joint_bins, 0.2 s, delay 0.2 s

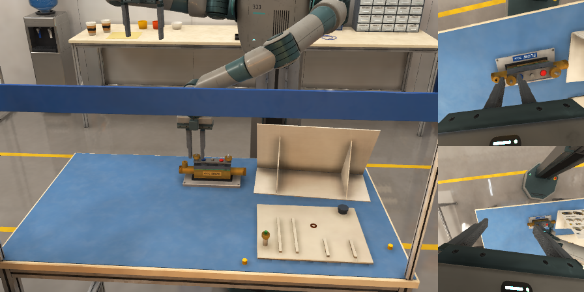R joints 112 80 -80 127 -67 112 -128, 385 -436 518, 0 0 -100, 0 100 0, 128. L joints 83 -13 -119 75 -91 62 -77, 513 -186 107, 0 0 -100, -22 98 0, 35. Torso joints 929. Base. Camera 1882 363 889, -85 -28 -45, -32 95 0

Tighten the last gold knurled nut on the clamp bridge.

128 128 128 128 128 128 128 255 127 128 129 127 128 129 215 69 128 128 128 128
